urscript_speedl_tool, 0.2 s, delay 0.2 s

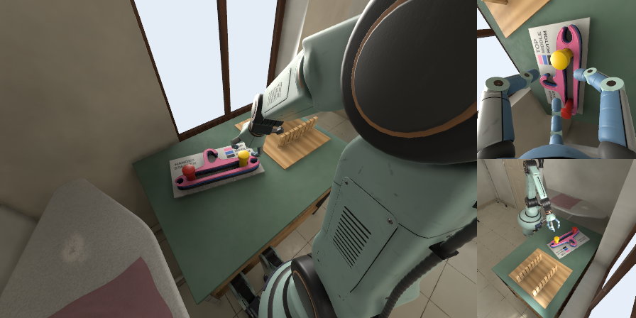R 32 470 480, -17 89 42, -33 35 -88, 63, tips 0 -40 146, 34 20 146, -34 20 146. Base. Camera 668, 0 75 66, 100 0 0

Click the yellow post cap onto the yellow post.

speedl(in_tool([0.006, 0.000, -0.021, 0.15, -0.03, 0.01]), a=5)
rq_move(142)
set_thumb([0.000, 0.000, 0.000])
set_index([0.000, 0.000, 0.000])
set_middle([0.000, 0.000, 0.000])
set_base([0.000, 0.000, 0.00])
